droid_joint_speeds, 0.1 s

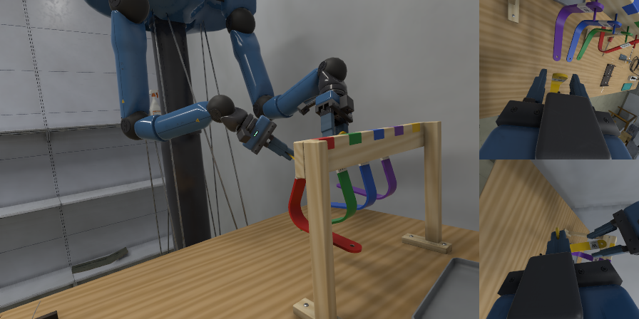R joints -25 -12 112 24 -54 -116, 449 35 984, 50 60 -62, 47 42 78, 4. L joints -7 14 95 25 -86 13, 581 56 1012, 31 -47 -83, -4 -87 48, 48. Torso joints 804. Base. Camera 978 -547 1078, -78 61 -12, 62 78 -9

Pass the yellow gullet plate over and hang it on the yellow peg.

[-0.01, -0.01, 0.01, -0.02, 0.00, 0.02, 1.00, 0.01, 0.00, 0.02, 0.01, -0.02, -0.01, 0.92, 0.000, 0.000, 0.000, 0.00]
